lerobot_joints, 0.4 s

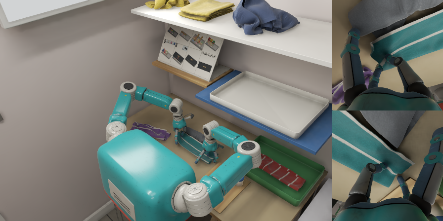R joints 96 26 -85 87 -87 74 0, 454 4 14, 1 6 -100, -17 -98 -6, 40, tips 0 -9 124, 96 0 108, 0 44 123, -94 0 110. L joints 91 66 -87 111 -85 69 -4, 454 227 40, 4 -9 -100, 39 -92 10, 0, tips 0 1 124, 75 0 122, 0 -12 125, -75 0 122. Torso joints 305. Base. Camera -386 -703 1153, 50 63 -59, 74 -67 -8
{"right_j1.pos": 95.5, "right_j2.pos": 25.6, "right_j3.pos": -85.3, "right_j4.pos": 87.2, "right_j5.pos": -87.2, "right_j6.pos": 74.3, "right_j7.pos": -0.1, "right_grip.pos": 31, "right_thumb_x.pos": 0.0, "right_thumb_y.pos": -9.2, "right_thumb_z.pos": 123.5, "right_index_x.pos": 96.1, "right_index_y.pos": 0.0, "right_index_z.pos": 108.2, "right_middle_x.pos": 0.0, "right_middle_y.pos": 43.9, "right_middle_z.pos": 122.5, "right_ring_x.pos": -94.3, "right_ring_y.pos": 0.0, "right_ring_z.pos": 110.3, "left_j1.pos": 90.6, "left_j2.pos": 66.2, "left_j3.pos": -87.3, "left_j4.pos": 111.4, "left_j5.pos": -84.9, "left_j6.pos": 69.3, "left_j7.pos": -4.1, "left_grip.pos": 0, "left_thumb_x.pos": 0.0, "left_thumb_y.pos": 1.5, "left_thumb_z.pos": 124.3, "left_index_x.pos": 75.3, "left_index_y.pos": 0.0, "left_index_z.pos": 122.1, "left_middle_x.pos": 0.0, "left_middle_y.pos": -12.3, "left_middle_z.pos": 124.8, "left_ring_x.pos": -75.5, "left_ring_y.pos": 0.0, "left_ring_z.pos": 121.7, "t1.pos": 305.3, "forward.pos": 0.0, "left.pos": 0.0, "turn_left.pos": 0.0}

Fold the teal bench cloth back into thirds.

{"right_j1.pos": 94.8, "right_j2.pos": 25.6, "right_j3.pos": -85.3, "right_j4.pos": 87.3, "right_j5.pos": -87.7, "right_j6.pos": 73.1, "right_j7.pos": -0.2, "right_grip.pos": 25, "right_thumb_x.pos": 0.0, "right_thumb_y.pos": -0.3, "right_thumb_z.pos": 123.2, "right_index_x.pos": 95.8, "right_index_y.pos": 0.0, "right_index_z.pos": 108.5, "right_middle_x.pos": 0.0, "right_middle_y.pos": 43.5, "right_middle_z.pos": 123.6, "right_ring_x.pos": -95.9, "right_ring_y.pos": 0.0, "right_ring_z.pos": 108.8, "left_j1.pos": 90.6, "left_j2.pos": 66.2, "left_j3.pos": -87.3, "left_j4.pos": 111.3, "left_j5.pos": -84.8, "left_j6.pos": 69.4, "left_j7.pos": -4.2, "left_grip.pos": 0, "left_thumb_x.pos": 0.0, "left_thumb_y.pos": -18.9, "left_thumb_z.pos": 110.5, "left_index_x.pos": 75.2, "left_index_y.pos": 0.0, "left_index_z.pos": 122.2, "left_middle_x.pos": 0.0, "left_middle_y.pos": 16.7, "left_middle_z.pos": 105.0, "left_ring_x.pos": -76.1, "left_ring_y.pos": 0.0, "left_ring_z.pos": 121.9, "t1.pos": 305.0, "forward.pos": -0.1, "left.pos": 0.0, "turn_left.pos": 0.0}
